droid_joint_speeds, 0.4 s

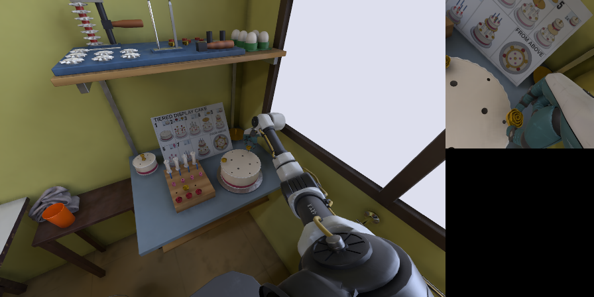R joints 36 40 67 46 -72 -20, 558 -522 143, 0 0 -100, 100 9 0, 13, tips 15 27 124, 16 65 125, 7 45 63, -10 43 56, -22 42 51. Torso joints 436. Base. Head -32 40. Camera 65 -51 699, 65 -40 -65, -53 -85 0

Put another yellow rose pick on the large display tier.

[-0.02, -0.02, -0.03, 0.00, 0.05, -0.02, 1.00, 0.000, 0.000, 0.000, 0.000, 0.000, 0.000, 0.000, 0.000, 0.000, 0.000, 0.000, 0.000, 0.000, 0.000, 0.000, 0.000, 0.000, 0.000, 0.000, 0.00, 0.00]
